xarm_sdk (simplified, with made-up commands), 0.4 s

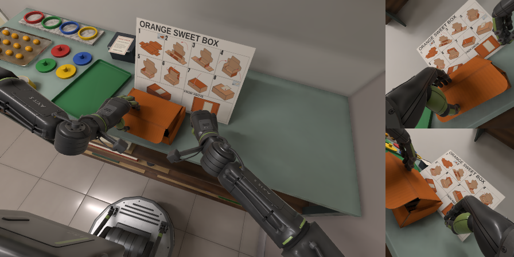R 477 -208 965, 32 15 -93, 85 40 36, 0, tips 14 43 123, 22 52 126, 4 50 125, -12 51 121, -28 53 109. L 439 8 970, 32 -3 -95, -94 8 -32, 61, tips 15 -9 124, 21 -84 125, 4 -85 126, -13 -85 122, -28 -87 109. Base. Camera 184 -249 1510, 46 7 -89, 28 -96 6
right.set_servo_cartesian([477.0, -208.2, 965.1, 159.2, -0.1, 115.2])
right.set_gripper_position(0)
right.move_thumb(14.1, 43.4, 123.3)
right.move_index(21.5, 52.3, 125.7)
right.move_middle(3.9, 49.7, 125.4)
right.move_ring(-12.1, 50.7, 121.3)
right.move_little(-27.6, 53.2, 109.4)
left.set_servo_cartesian([439.3, 8.1, 969.7, -161.1, -0.2, -95.0])
left.set_gripper_position(536)
left.move_thumb(15.1, -8.9, 124.5)
left.move_index(20.9, -84.2, 125.5)
left.move_middle(4.1, -84.6, 125.7)
left.move_ring(-12.8, -84.6, 121.6)
left.move_little(-27.6, -87.1, 109.1)
base.move(0.0, 0.0, 0.0)

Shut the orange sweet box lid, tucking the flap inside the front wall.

right.set_servo_cartesian([477.1, -208.2, 965.0, 159.2, -0.1, 115.2])
right.move_thumb(14.1, 45.1, 122.9)
right.move_index(22.0, 50.8, 125.0)
right.move_middle(3.5, 49.4, 125.0)
right.move_ring(-12.1, 50.6, 121.3)
right.move_little(-27.5, 53.5, 109.4)
left.set_servo_cartesian([443.9, 7.8, 968.6, -156.8, -0.3, -95.0])
left.set_gripper_position(537)
left.move_thumb(15.0, -8.8, 124.4)
left.move_index(20.9, -84.7, 125.5)
left.move_middle(4.1, -84.5, 125.7)
left.move_little(-27.4, -86.4, 108.9)
base.move(0.1, 0.0, 0.0)
